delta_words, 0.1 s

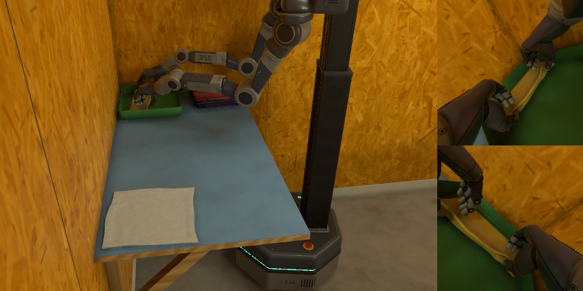R -341 726 1771, -34 94 3, -93 -33 -19, 20, tips 15 29 124, 21 65 125, 4 64 125, -13 65 122, -28 67 109. L -321 726 1622, -28 93 22, 84 35 -41, 20, tips 15 -29 124, 21 -64 125, 4 -64 125, -13 -65 122, -28 -67 109. Base. Camera 1564, 0 50 87, 100 1 0

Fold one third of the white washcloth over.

R right 2 up 1 away 1 tipright 1 open 1t500500500i500500500m500500500r500500500l500500500 L right 1 tipright 1 close 1t500500500i500500500m500500500r500500500l500500500
